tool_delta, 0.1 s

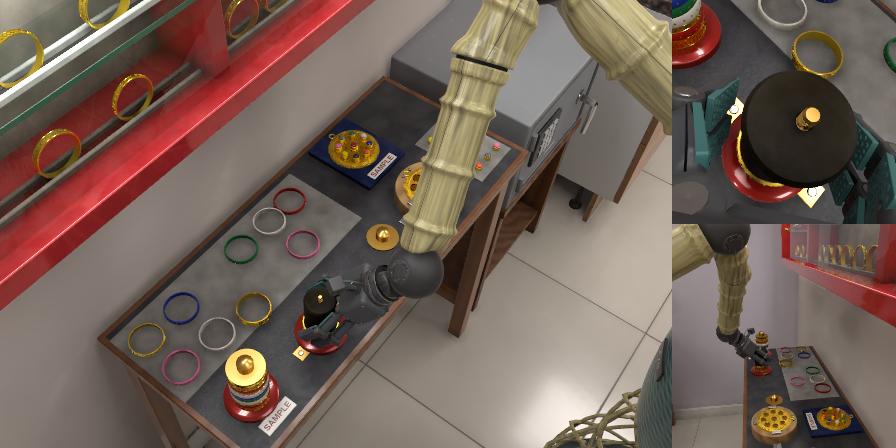R -31 1135 646, -68 73 8, 11 -1 99, 80. Base. Camera 1193, 0 80 60, 100 0 0

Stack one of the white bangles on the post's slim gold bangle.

R502500498500500500500 B500500500
